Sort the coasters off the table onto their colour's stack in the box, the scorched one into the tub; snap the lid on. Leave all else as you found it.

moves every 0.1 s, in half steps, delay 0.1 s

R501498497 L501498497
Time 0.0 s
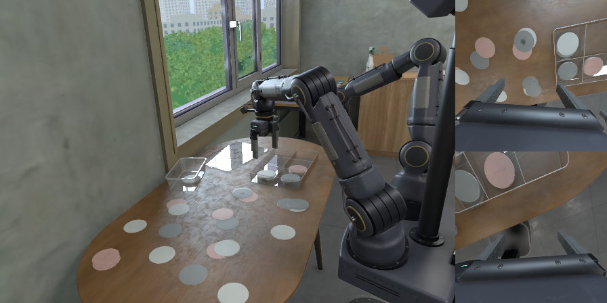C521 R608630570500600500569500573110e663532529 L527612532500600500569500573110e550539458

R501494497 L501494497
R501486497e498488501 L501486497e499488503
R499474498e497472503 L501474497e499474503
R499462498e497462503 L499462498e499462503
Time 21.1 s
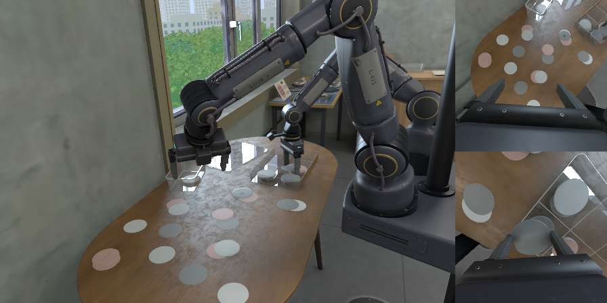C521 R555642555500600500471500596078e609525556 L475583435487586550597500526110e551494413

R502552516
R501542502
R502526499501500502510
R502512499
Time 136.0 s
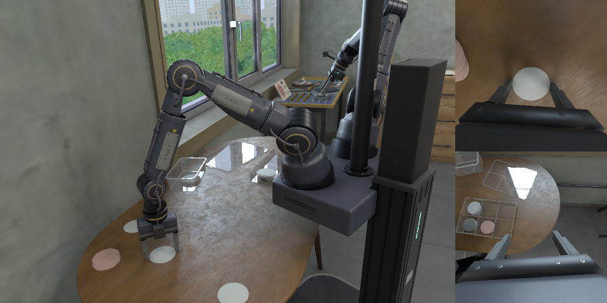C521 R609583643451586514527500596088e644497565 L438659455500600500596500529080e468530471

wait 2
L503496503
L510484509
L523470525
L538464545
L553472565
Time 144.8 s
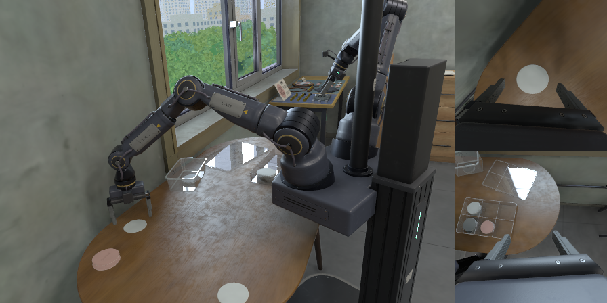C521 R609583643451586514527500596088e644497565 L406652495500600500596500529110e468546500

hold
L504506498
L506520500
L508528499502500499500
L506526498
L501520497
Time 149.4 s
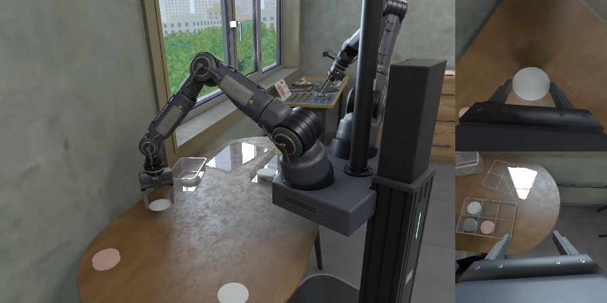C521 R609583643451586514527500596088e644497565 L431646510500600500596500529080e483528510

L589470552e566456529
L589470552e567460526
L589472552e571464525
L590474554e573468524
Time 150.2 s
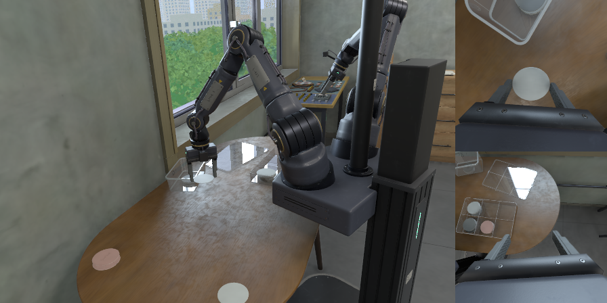C521 R610583643451586514527500596088e644497565 L470635534500600500596501529080e514512521

L590502556e569498525
L590506554e568504524
L591508553e569508521
L590508554e571512520
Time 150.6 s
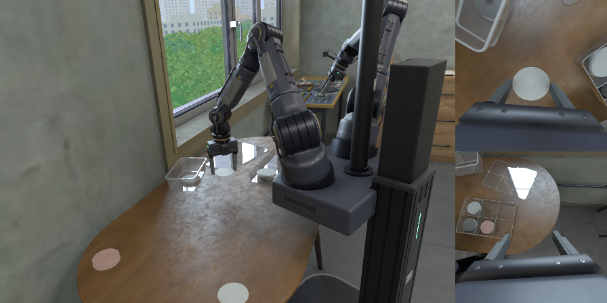C521 R610583643451586514527500596088e644497565 L489635546500600499596501529080e530512526

L590508556e572514518
L590508554e569516515
L589508552e570518512
L590510554e570522512
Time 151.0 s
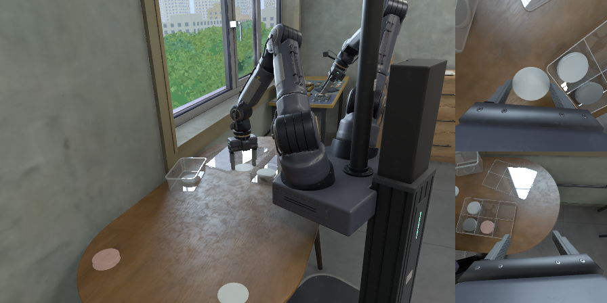C521 R610583643451586514527500596088e644497565 L509637558499600499596501529080e546515530

L586516551e564528512
L578524546e556532514
L552538530e532536519
L528548514e509536522
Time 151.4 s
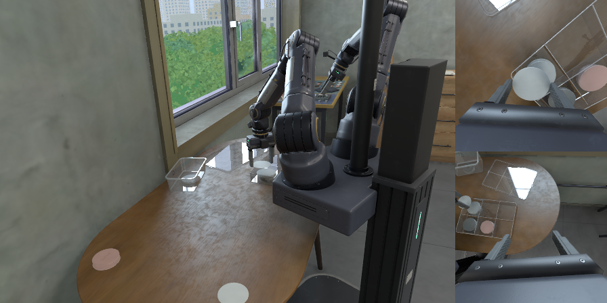C521 R610583643451586514527500596088e644497565 L528641569500600499596501529080e560521533

L509540505e497528519
L502526499502500499509e495516513
L501512497
hold
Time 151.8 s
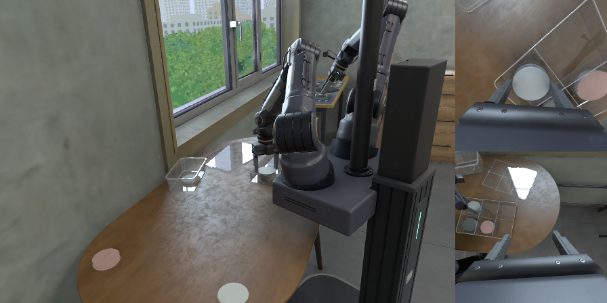C521 R609583643451586514527500596088e644497565 L532649572500600500596500529080e561527537

hold
hold
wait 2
L499500498
hold
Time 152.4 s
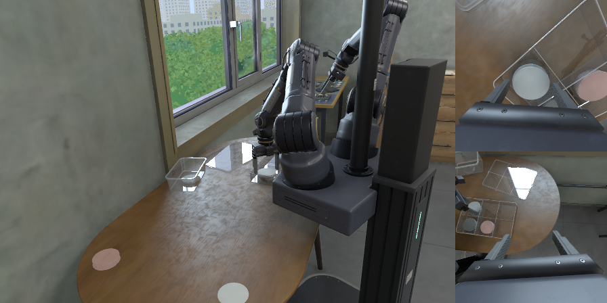C521 R610583643451586514527500596088e644497565 L532650572500600500596500529089e561527537

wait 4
L498498496
hold
hold
hold
L499482498
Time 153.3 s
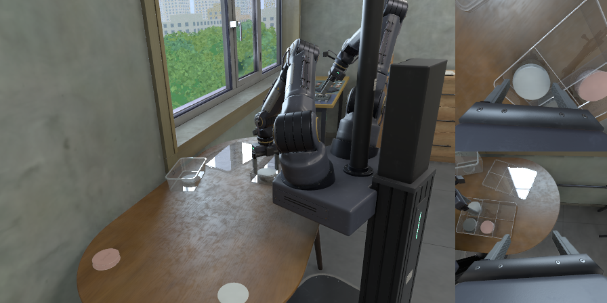C521 R610583643451586514527500596088e644497565 L532650572500600500596500529089e561527537

L498464494
L489456483
L476456464500500500522
L456468442
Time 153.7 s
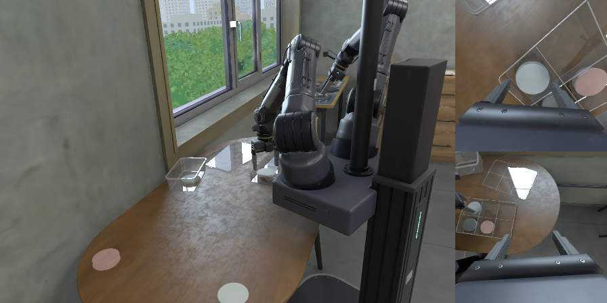C521 R610583643450586514527500596088e644497565 L531644570500600500596500529089e561522534

L442482422e455464480
L436494414500498500500
L435498412500496500500
L435502412500494500500
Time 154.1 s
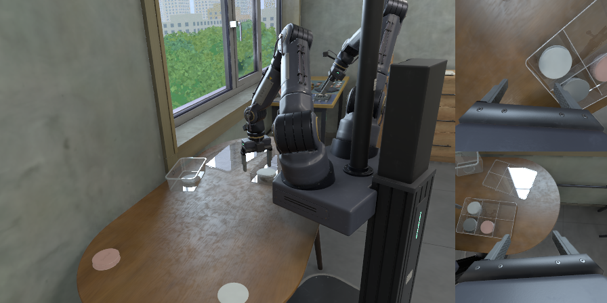C521 R610583643450586514527500596088e644497565 L519639555500600500595500530104e550514529

L432502409500494500500
L435502412498494501500e423486476
L434504410498494501500e421490472
L435506412e414492466
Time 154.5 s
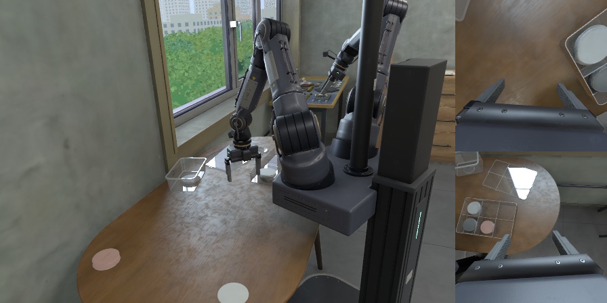C521 R609583643450586514527500596088e644497565 L504640536500600500594500534110e532509523

L433506413500496500500e411494459
L433504413500494500500
L434504410501494502500
L434504410499494503500
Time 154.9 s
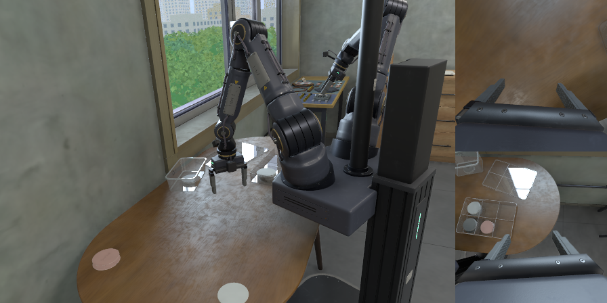C521 R610583643450586514527500596088e644497565 L490641518501600500593499537110e512507514

L435504412498494501500
L438506413500494500500
L440506408500494500500
L454504404e455508439
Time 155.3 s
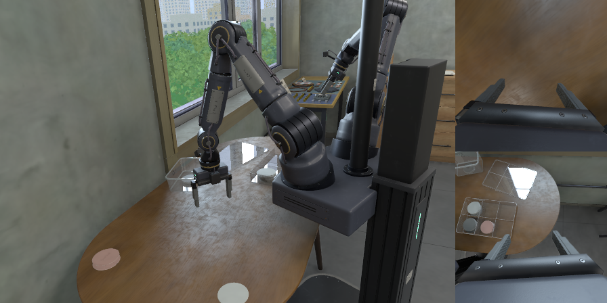C521 R610583643450586514527500596088e644497565 L475642498500600500591500541110e496508500

L471504399500496500500
L494506396500494500500
L510506394498494501500
L524504392499494503500
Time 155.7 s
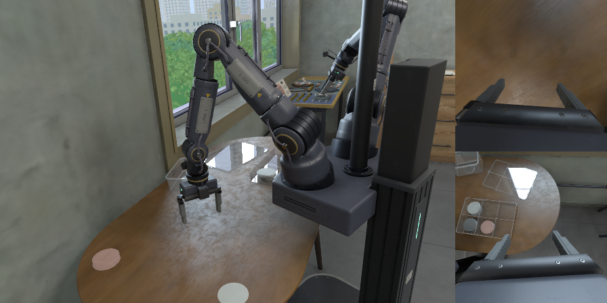C521 R609583643451586514527500596088e644497565 L468644477500600501590499544110e487509483

L532504396501494502500
L539506395500494500500
L539506397499494498500
L537504396500494500500
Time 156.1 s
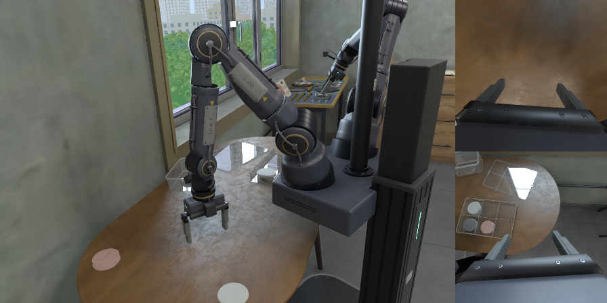C521 R609583643451586514527500596088e644497565 L475645454500600501588500548110e485509461

L539504395500494500500
L539504395
L538506398498496501500e524510432
L538510398e522516434
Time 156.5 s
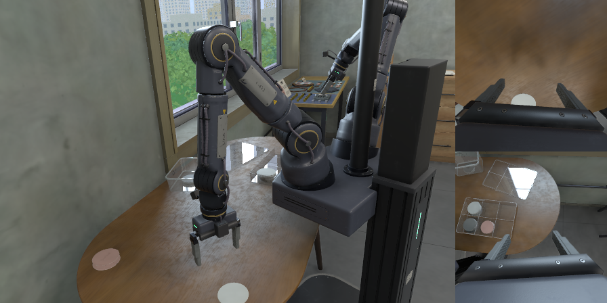C521 R609583643451586514527500596088e644497565 L482646432500600501586500551110e490510441

L534516410e520520438
L526522433e513524447
L514526462e505524459
L506516484
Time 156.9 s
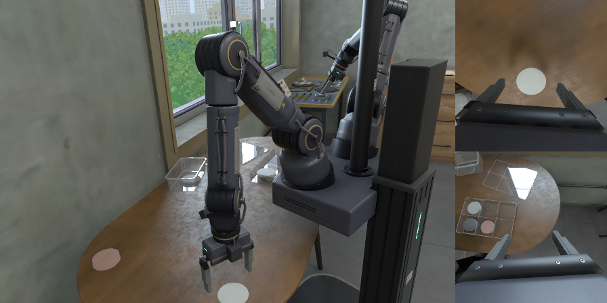C521 R609583643451586514527500596088e644497565 L489649413499600500585500552110e494514427

hold
hold
hold
hold
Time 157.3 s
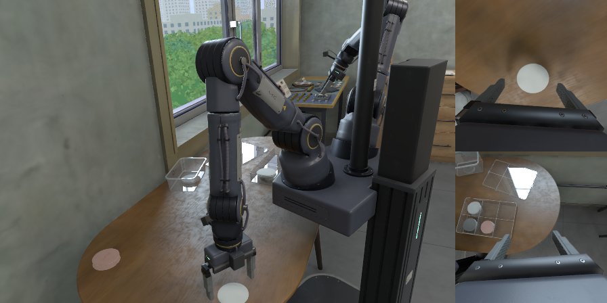C521 R609583643451586514527500596088e644497565 L490651411499600500585500552110e494516425

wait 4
L503514503
L506528504
L503530503
L503524501
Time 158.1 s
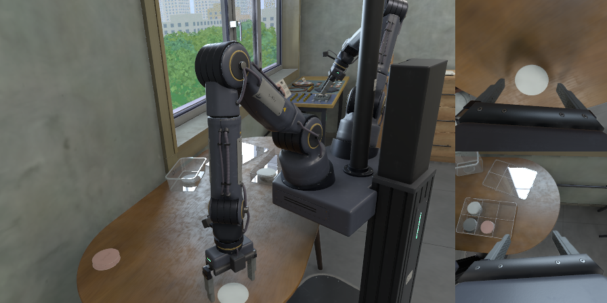C521 R609583643451586514527500596088e644497565 L491655411500600500585500552110e494518422

L503518501
L500512500
L500506500
L500506500500500500500
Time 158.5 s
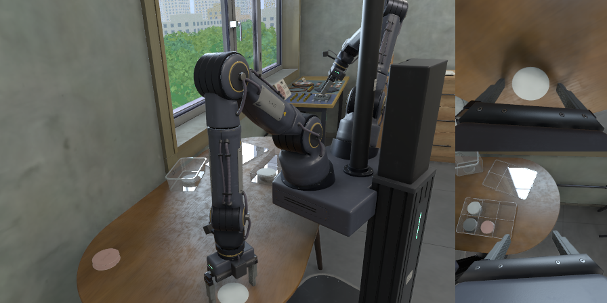C521 R609583643451586514527500596088e644497565 L491659411500600500585500552110e493522419

L499506498500500500469
hold
hold
L500506500
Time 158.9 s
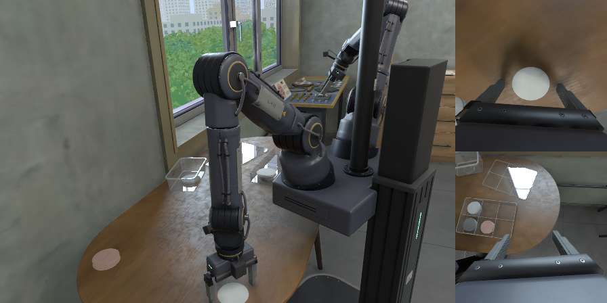C521 R610583643451586514527500596088e644497565 L491659411500600500585500552110e492522419

hold
hold
hold
hold
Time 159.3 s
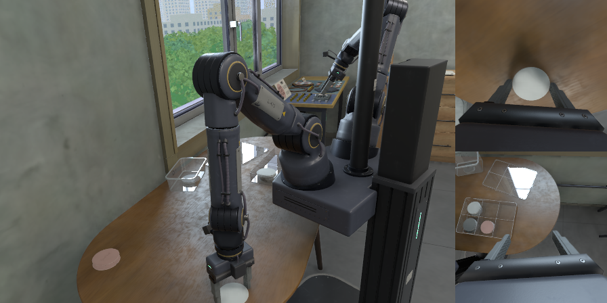C521 R609583643451586514527500596088e644497565 L491659411500600500585500552080e492522419

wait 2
L499496503
L496486510
L487472531
L480468556
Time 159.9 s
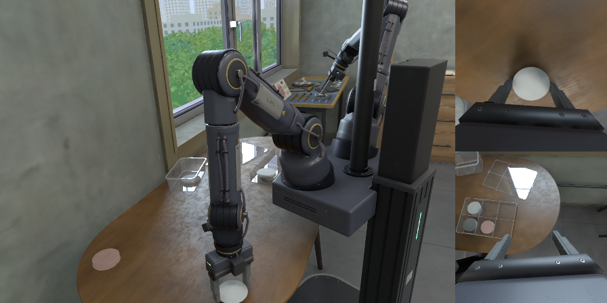C521 R609583643451586514527500596088e644497565 L490657413500600500585500552080e492521421

L472474579
L467484592500502500500
L464488600500504500500
L464490600500506500500
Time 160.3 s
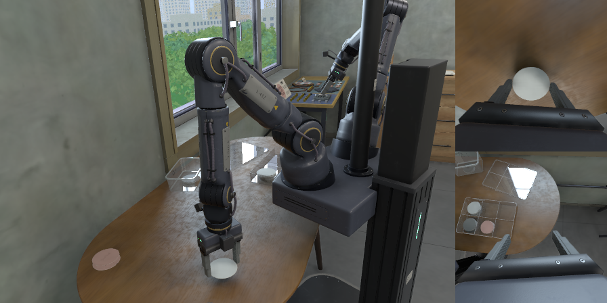C521 R609583643451586514527500596088e644497565 L484652431500600500586500551080e487515434

L464490600
L464490600502504499500
L462490602502506499500
L464490600501506502500
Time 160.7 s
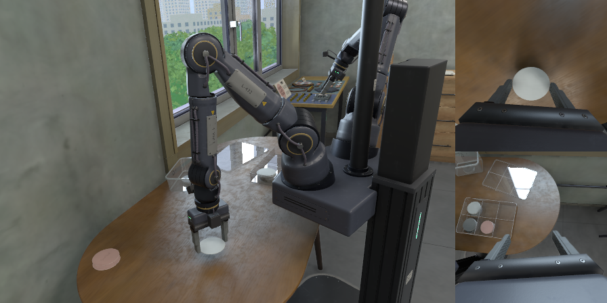C521 R609583643451586514527500596088e644497565 L475650453500600500587500549080e481513456

L466488601501506502500e509496620
L471488603500506500500e518498622
L484488602500506500500e527498606
L498488605502506499500e538496597
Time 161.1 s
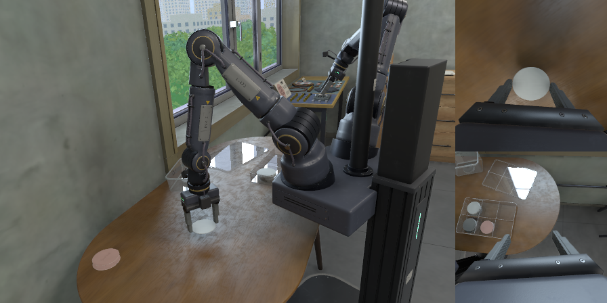C521 R609583643451586514527500596088e644497565 L469647475500600499589500545080e483513482

L520488600503506501500e546494585
L537490595501506502500e553492575
L553490591500506500500
L561490585500506500500
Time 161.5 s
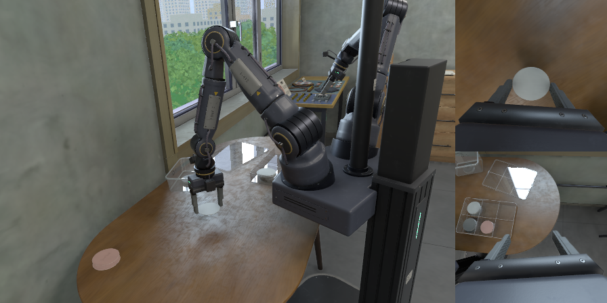C521 R609583643451586514527500596088e644497565 L474645497500600500591500541080e493511501

L565488583502506499500
L566488585502506499500
L564490582
L566490581500506500500e595502556
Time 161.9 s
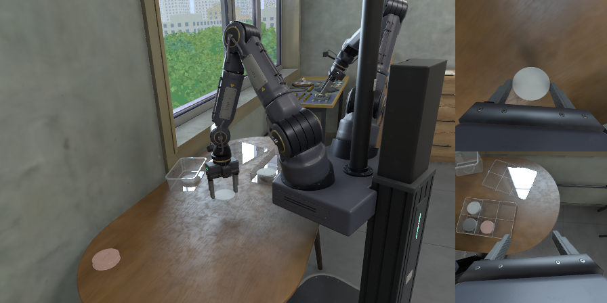C521 R610583643451586514527500596088e644497565 L486643514500600500593500538080e509509514

L564490582500506500500e599506550
L564490582502506499500e599508539
L565490583502506499500e597512531
L564490582502506499500e592516524
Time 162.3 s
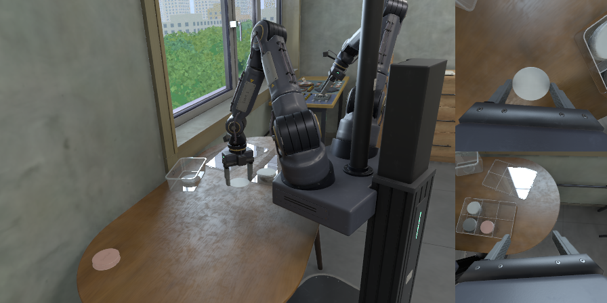C521 R610583643451586514527500596088e644497565 L503641534500600500594500534080e531510525

L564492582e586520518
L562494582500504500500e580524514
L565496583500506500500e575528514
L564500582e566530514
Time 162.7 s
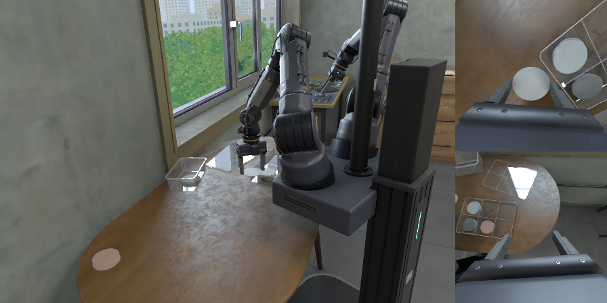C521 R610583643451586514527500596088e644497565 L517639553499600500595501530080e551514529

L562506580502502499500e556536516
L555516570e544542518
L539532547e524542522
L522542526e508540525
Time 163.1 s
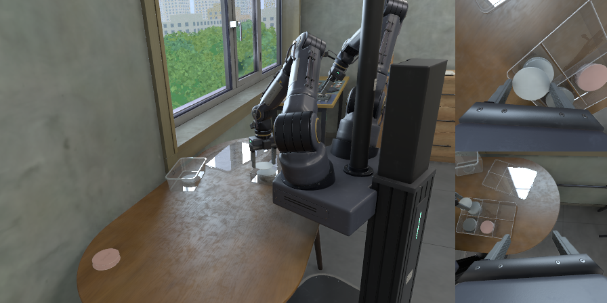C521 R610583643451586514527500596088e644497565 L530642570499600500596501529080e564522532

L506538508
L502528499501500497509
L501512497
hold
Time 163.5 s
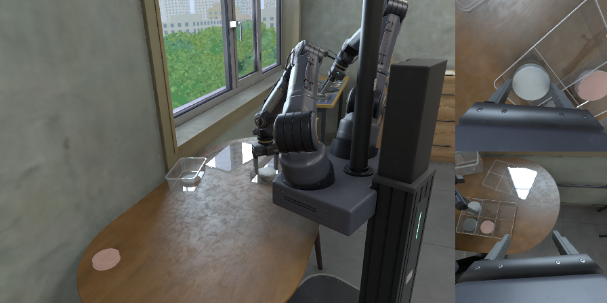C521 R610583643451586514527500596088e644497565 L532650572500600500596500529080e564529537

L499498498
hold
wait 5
L498498496
hold
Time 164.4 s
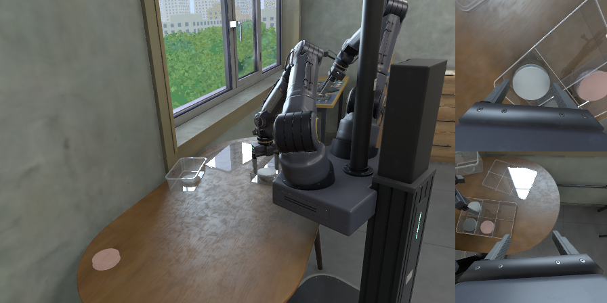C521 R610583643451586514527500596088e644497565 L532650572500600500596500529089e564529537

hold
hold
L501482497
L498466496
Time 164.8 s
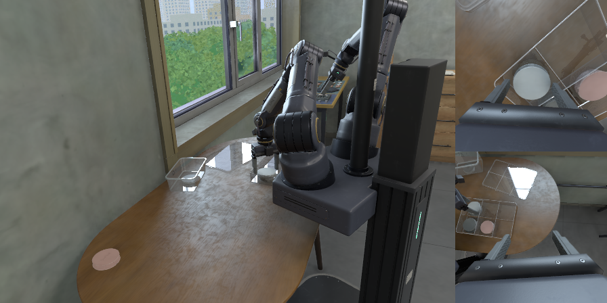C521 R610583643451586514527500596088e644497565 L531649571501600500596500529089e564529537

L485458485
L469458472501500502522
L448468452500498500500e473468483
L431482438500494500500e455474491
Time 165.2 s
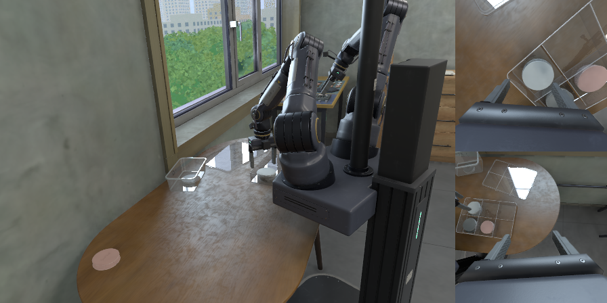C521 R610583643450586514527500596088e644497565 L527641568500600501596500529090e562522533

L421494431500492500500
L419498430500490500500
L421502429498488501500
L421502431498486501500e433490495
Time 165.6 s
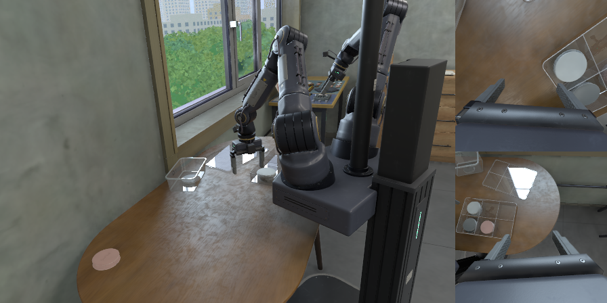C521 R609583643451586514527500596088e644497565 L509639553500600501593499536110e549516531

L419502430500486500500e428494493
L421502429500486500500
L421504429500486500500
L419506430501486502500
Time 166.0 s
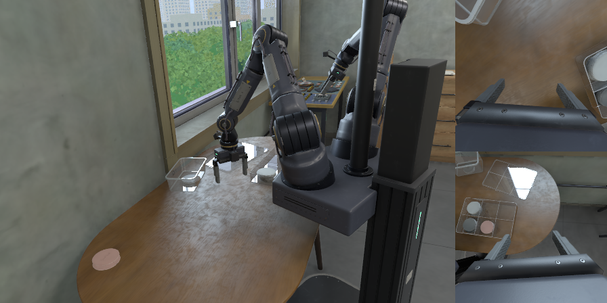C521 R610583643450586514527500596088e644497565 L492640538501600500589499546110e532514529

L418506428501486502500
L418504428498486501500e429510480
L419504430498486501500e436514481
L419504430500486500500e434516476
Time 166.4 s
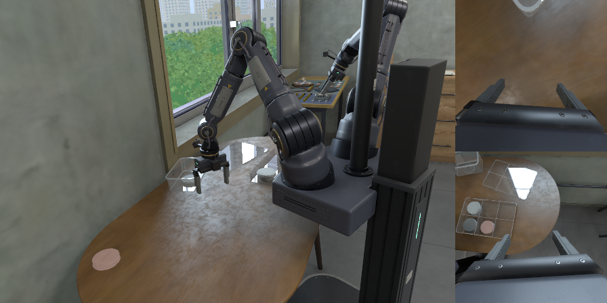C521 R610583643450586514527500596088e644497565 L474641523500600500584500555110e514514524

L421504431500486500500e435516473
L421506429501486502500e436520472
L421506429501486502500
L419504430500486500500
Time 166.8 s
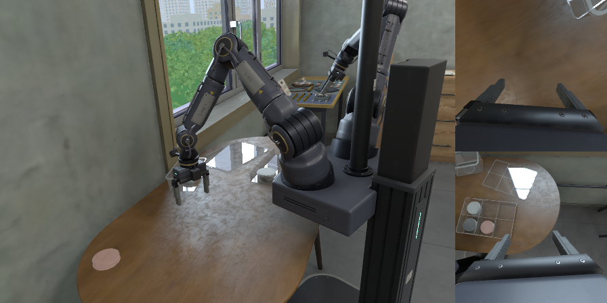C521 R610583643450586514527500596088e644497565 L456643508500600500577500563110e500518518

L419504430500486500500
L418506428500486500500e443534472
L421504431501486502500e448536474
L422504433501486502500
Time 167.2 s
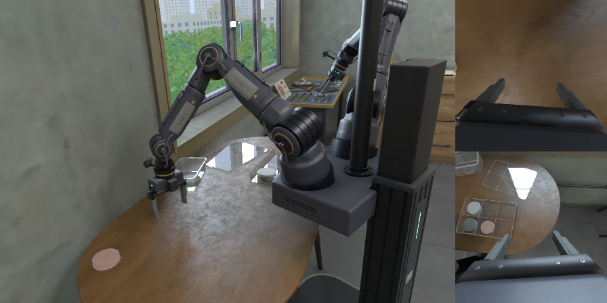C521 R609583643451586514527500596088e644497565 L438644493501600500570499571110e486524511

L421504431500486500500
L421506429500486500484
L421506431499488503500
L421504431499488503500e455554460
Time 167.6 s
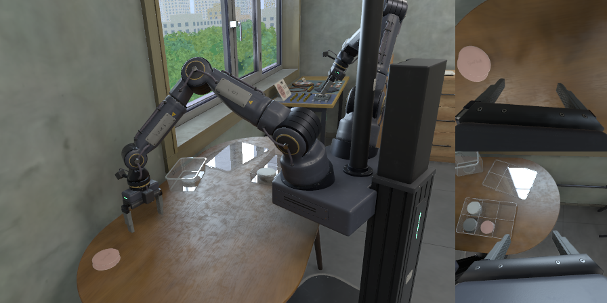C521 R609583643451586514527500596088e644497565 L420645478500600500562499578110e475533502

L421504431500488500500e456562456
L421506431500490500500e457562444
L426510436501494502500e462562440
L432514442501496502500e466568440
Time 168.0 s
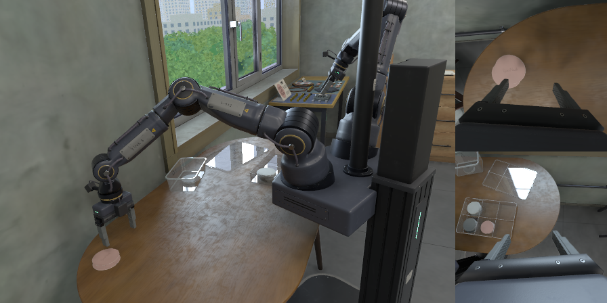C521 R609583643451586514527500596088e644497565 L403647463501600500556500583094e465546492

L452520457
L473524477
L487514490
hold
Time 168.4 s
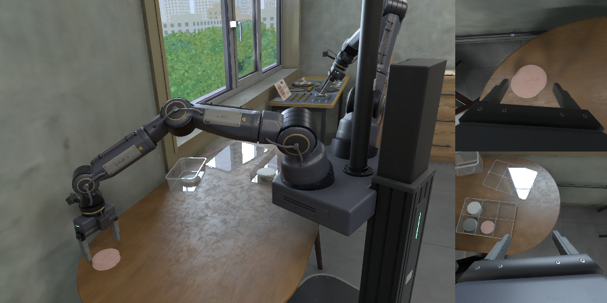C521 R609583643451586514527500596088e644497565 L394652455501600500555500584094e459559481

hold
hold
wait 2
L503498501
hold
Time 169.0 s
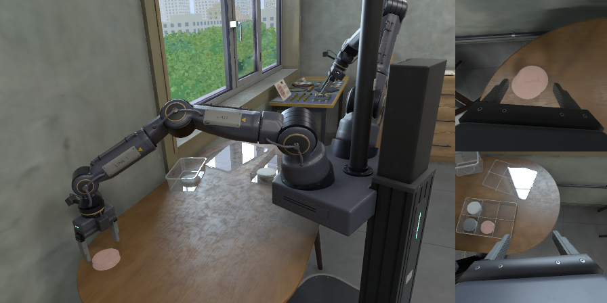C521 R609583643451586514527500596088e644497565 L393652455500600500555500584094e459559480

hold
hold
L504512500
L509524501
L508528499
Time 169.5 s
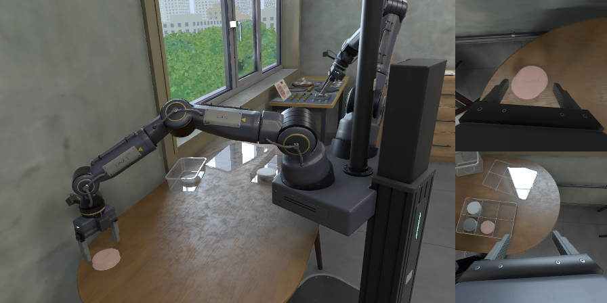C521 R609583643451586514527500596088e644497565 L394653455500600500555500584094e459560481

L504522498
L502516499
L502510499
L502506499
